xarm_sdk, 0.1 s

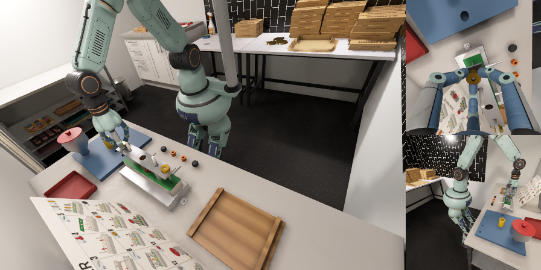R 450 28 963, 0 0 -100, -62 78 0, 22, tips 0 -18 146, 15 9 146, -19 10 146. Base. Camera 633 653 1397, -54 -53 -65, -58 79 -17
arm.set_servo_cartesian([449.9, 28.3, 962.7, -179.8, -0.1, -141.3])
arm.set_gripper_position(134)
arm.move_thumb(0.0, -18.2, 146.1)
arm.move_index(15.4, 8.7, 145.9)
arm.move_middle(-18.9, 10.4, 146.1)
base.move(0.0, 0.0, 0.0)

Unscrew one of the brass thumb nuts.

arm.set_gripper_position(47)
arm.move_thumb(0.0, 2.2, 135.1)
arm.move_index(-8.2, -5.0, 130.0)
arm.move_middle(7.2, -3.6, 130.2)
